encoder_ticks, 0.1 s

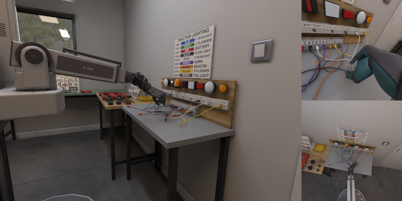R joints -3 80 29 -37 -42 85, 705 -28 886, 41 15 -90, 55 -82 11, 9, tips 15 28 122, 15 67 123, 6 36 87, -8 32 78, -18 32 70. Torso joints 633. Base. Camera 88 -805 1074, 56 81 -17, 83 -56 2
2015,2962,29,1624,1566,3021,9,15,28,122,15,67,123,6,36,87,-8,32,78,-18,32,70,633,0,0,2048

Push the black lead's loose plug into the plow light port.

2080,2936,30,1702,1639,2875,10,15,27,122,14,68,123,6,36,87,-9,32,77,-18,32,71,633,0,0,2048
